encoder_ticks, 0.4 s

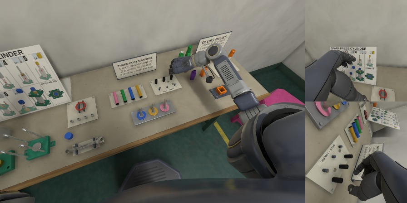R joints 60 51 -66 74 87 -69 -108, 574 -266 91, 57 5 -82, -6 100 1, 15, tips 15 26 124, 15 67 125, 6 44 74, -10 40 66, -21 39 60. L joints 91 81 -32 133 80 -99 74, 365 322 407, 45 -25 -86, -76 -61 -22, 96, tips 15 12 123, 21 -106 124, 4 -106 125, -13 -107 122, -28 -104 102. Torso joints 590. Base. Head -14 59. Camera 98 -17 636, 50 -13 -86, -25 -97 0
2729,2623,1302,2894,3035,1261,815,15,15,26,124,15,67,125,6,44,74,-10,40,66,-21,39,60,3085,2967,1682,3562,2960,919,2887,96,15,12,123,21,-106,124,4,-106,125,-13,-107,122,-28,-104,102,590,0,0,2048,1883,2717

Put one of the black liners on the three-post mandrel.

2654,2649,1332,2739,3111,1197,607,15,15,26,125,15,68,126,6,44,73,-10,40,66,-21,39,60,3086,2967,1683,3562,2961,919,2887,96,15,12,123,21,-106,124,4,-106,125,-13,-107,122,-28,-104,102,590,0,0,2048,1884,2717
